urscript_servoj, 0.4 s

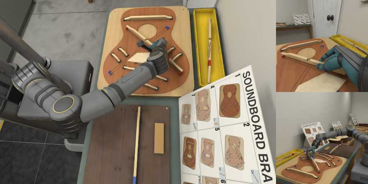R joints 42 73 78 91 -21 45 -10, 481 229 32, -50 49 -71, 71 70 -2, 0, tips 13 31 105, 13 49 105, 5 37 60. Torso joints 498. Base. Camera 506 -247 641, -11 38 -92, 99 6 -10
servoj([0.7256, 1.2656, 1.3548, 1.5895, -0.3598, 0.7818, -0.1792])
rq_move(255)
set_thumb([0.013, 0.031, 0.105])
set_index([0.013, 0.049, 0.105])
set_middle([0.005, 0.037, 0.060])
set_torso([0.498])
set_base([0.000, 0.000, 0.0000])

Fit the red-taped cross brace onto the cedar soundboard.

servoj([0.7265, 1.2741, 1.3461, 1.5946, -0.3648, 0.7679, -0.1869])
set_thumb([0.013, 0.033, 0.104])
set_index([0.013, 0.047, 0.105])
set_base([0.000, 0.000, 0.0004])
